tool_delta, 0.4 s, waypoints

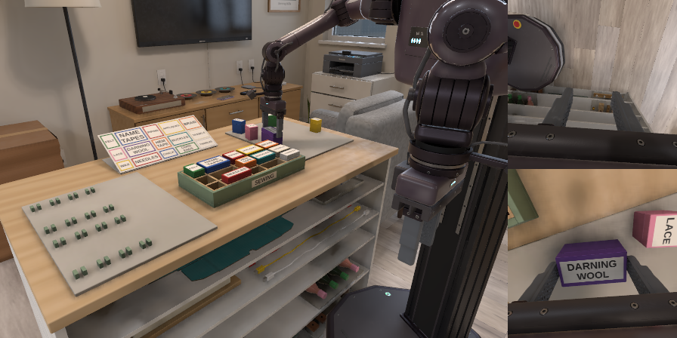R 68 408 1255, 0 100 0, -48 0 87, 89. L 229 299 401, 0 100 0, -72 0 -69, 51. Base. Camera 467, 0 41 91, 100 0 0

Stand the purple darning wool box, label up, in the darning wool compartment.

R501500498500500500492 L500500500 B500500500
